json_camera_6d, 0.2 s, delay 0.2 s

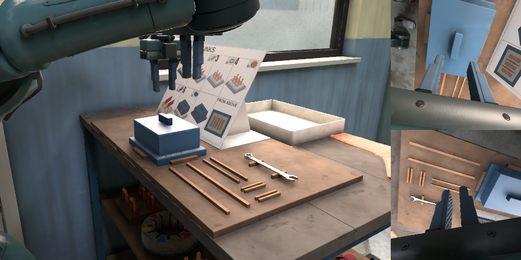R -7 -117 670, -1 95 30, -88 -15 45, 13. L -83 -117 880, 0 95 31, 85 -16 51, 36. Base. Camera 355, 0 -95 -31
{"right": {"position": [-0.007, -0.117, 0.670], "rotation": [-0.471, 0.260, -0.843, -0.882, -0.149, 0.447], "gripper": 0.013}, "left": {"position": [-0.083, -0.117, 0.880], "rotation": [-0.531, -0.262, 0.806, 0.848, -0.162, 0.505], "gripper": 0.036}, "base": [0.000, 0.000, 0.000]}

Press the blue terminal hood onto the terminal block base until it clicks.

{"done": true}
